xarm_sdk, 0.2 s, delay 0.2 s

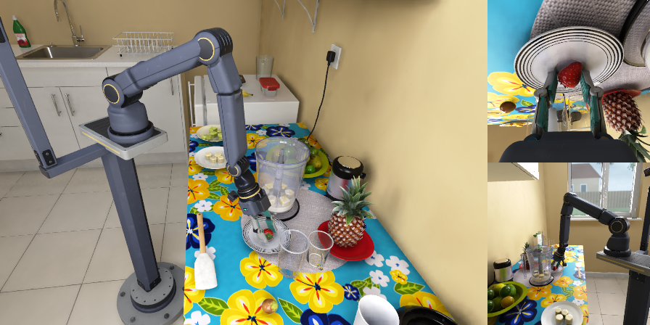R 563 95 28, 45 7 -89, 5 99 10, 36. Camera 829 -411 640, -49 68 -55, 80 60 3
arm.set_servo_cartesian([562.8, 95.5, 27.9, 173.4, 26.5, 174.1])
arm.set_gripper_position(320)

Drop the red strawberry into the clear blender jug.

arm.set_servo_cartesian([562.8, 95.4, 27.9, 173.4, 26.4, 174.1])
arm.set_gripper_position(239)
